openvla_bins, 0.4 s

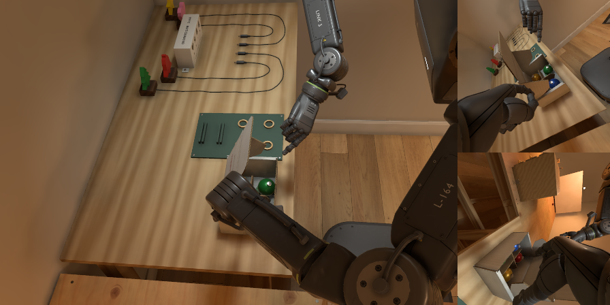R 143 -38 1046, -53 47 70, -11 79 -61, 53, tips 12 -5 104, 12 86 105, 5 37 63, -9 33 55, -18 32 50. L 17 151 887, 3 78 62, 6 62 -78, 0, tips 28 -66 79, 24 -93 102, 5 -34 53, -9 -32 49, -19 -31 46. Base. Camera 983, -10 -62 -78

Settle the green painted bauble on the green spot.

129 128 127 128 128 128 89 128 138 127 128 118 127 128 128 128 128 128 128 128 128 128 169 131 135 129 122 169 0 128 128 128 128 128 128 128 128 128 128 128 128 128 128 128 128 128 128
